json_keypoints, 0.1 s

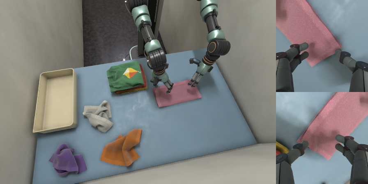R 652 -105 62, 21 21 -95, 63 72 30, 60, tips 0 -39 145, 12 38 146, -12 38 147. L 639 93 62, 17 -20 -97, -73 63 -26, 60, tips 0 39 146, 12 -38 147, -12 -38 147. Base. Camera 951 -309 760, -39 8 -92, 19 98 0
{"right": {"points": [626.5, -130.8, 176.9, 626.5, -134.0, 50.4, 677.2, -76.3, 74.5], "thumb": [0.0, -39.4, 145.1], "index": [11.5, 37.9, 146.3], "middle": [-11.5, 38.4, 146.7]}, "left": {"points": [618.9, 116.5, 178.2, 609.7, 118.2, 52.0, 668.2, 67.2, 72.6], "thumb": [0.0, 39.1, 145.6], "index": [11.5, -38.2, 146.7], "middle": [-11.5, -38.5, 146.8]}, "base": [0.0, 0.0, 0.000]}

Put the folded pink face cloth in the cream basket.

{"right": {"points": [626.3, -130.0, 195.8, 626.3, -133.1, 69.3, 676.8, -75.5, 93.4], "thumb": [0.0, -39.9, 145.0], "index": [11.5, 38.7, 146.5], "middle": [-11.5, 38.9, 146.3]}, "left": {"points": [619.5, 115.9, 197.2, 610.4, 117.5, 71.1, 668.7, 66.8, 91.5], "thumb": [0.0, 39.0, 145.7], "index": [11.5, -37.9, 146.7], "middle": [-11.5, -38.6, 146.9]}}
